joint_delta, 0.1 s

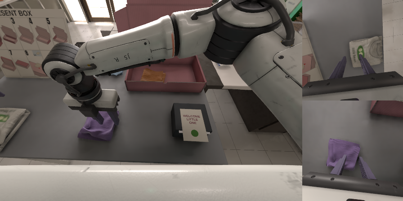R joints 101 -16 -99 83 -78 78 -80, 319 163 830, 0 2 -100, -4 -100 -2, 50. L joints 101 88 -90 84 -90 101 -97, 372 590 892, 0 -1 -100, -100 5 0, 51. Torso joints 262. Base. Head 0 55. Camera 142 0 1220, 57 0 -82, 0 -100 0

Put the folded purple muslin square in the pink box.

R497493483495501483499500 L499500499500500499500500 B500500500
